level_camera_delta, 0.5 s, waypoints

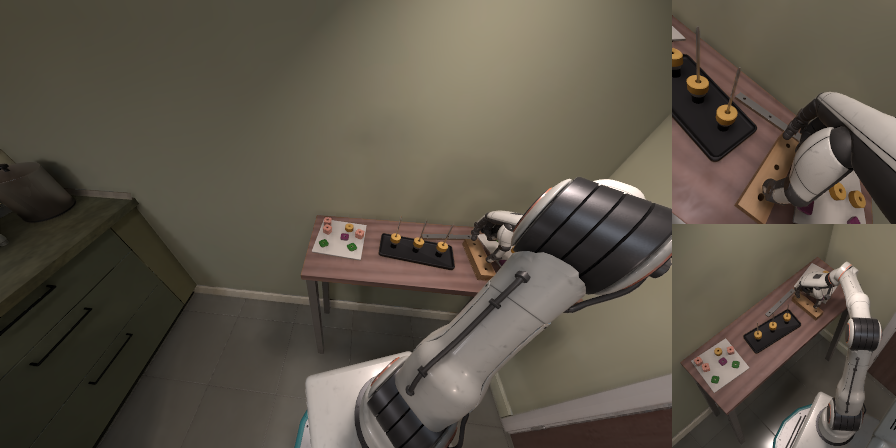R 516 600 519, -9 100 -1, -7 0 100, 51, tips 21 17 176, 21 117 178, 9 62 105, -14 57 94, -30 56 84. Base. Camera 683, 0 69 73, 100 0 0

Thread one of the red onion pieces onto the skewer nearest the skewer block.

R595538482500507490478t502515478i502483479m500500500r500500499l500500500 B500500500
